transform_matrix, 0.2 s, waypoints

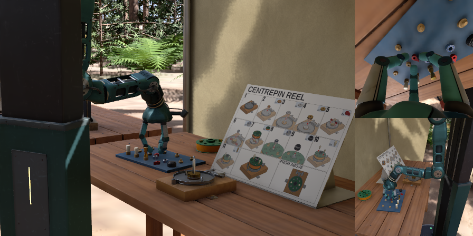R 356 -90 38, 0 0 -100, -100 1 0, 26, tips 0 -21 153, 19 11 152, -19 11 152. Base. Camera -1225 -934 477, 88 43 -18, 44 -90 1
matrix: -0.013 -1.000 0.002 0.356 -1.000 0.013 0.003 -0.090 -0.003 -0.002 -1.000 0.038; gripper: 0.026; thumb: 0.000 -0.021 0.153; index: 0.019 0.011 0.152; middle: -0.019 0.011 0.152
base: 0.000 0.000 0.000

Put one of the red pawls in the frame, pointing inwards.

matrix: -0.012 -1.000 0.003 0.355 -1.000 0.012 0.002 -0.090 -0.002 -0.003 -1.000 0.029; gripper: 0.018; thumb: 0.000 -0.016 0.153; index: 0.015 0.009 0.152; middle: -0.015 0.008 0.152
base: 0.000 0.000 -0.001
